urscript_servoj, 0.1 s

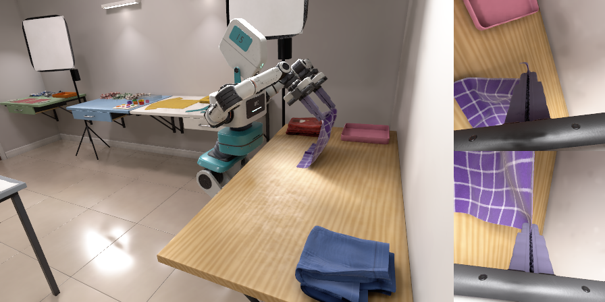R joints 123 39 -89 111 -97 85 -21, 524 -128 1020, 66 6 -75, 75 6 66, 2. L joints 125 39 -92 117 -98 88 163, 502 135 1003, 66 2 -75, 74 -10 66, 2. Torso joints 188. Base. Camera 862 -1292 1369, -54 75 -38, 83 56 -8
servoj([2.1459, 0.6827, -1.5588, 1.9359, -1.6844, 1.4845, -0.3746]) # right
rq_move(251) # right
servoj([2.1810, 0.6780, -1.6055, 2.0428, -1.7048, 1.5348, 2.8397]) # left
rq_move(251) # left
set_torso([0.188])
set_base([0.000, 0.000, 0.0000])

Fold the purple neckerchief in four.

servoj([2.0969, 0.6598, -1.5842, 1.8826, -1.7377, 1.4392, -0.4001]) # right
rq_move(252) # right
servoj([2.1272, 0.6689, -1.6320, 1.9866, -1.7599, 1.4944, 2.8281]) # left
rq_move(250) # left
set_base([0.000, 0.000, 0.0001])
